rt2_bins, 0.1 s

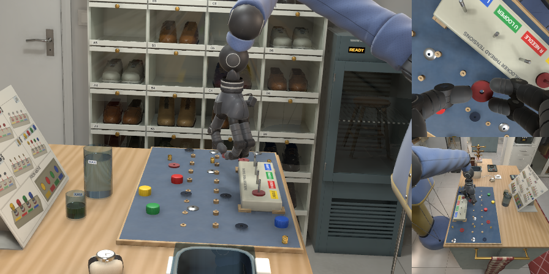R 605 -145 106, 1 -1 -100, -63 78 -1, 23, tips 0 -23 158, 15 22 160, -15 22 160. Camera 563 1376 610, 6 -96 -29, -100 -8 4

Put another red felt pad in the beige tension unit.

0 114 135 128 128 128 128 242 128 128 128 128 128 128 128 128 128
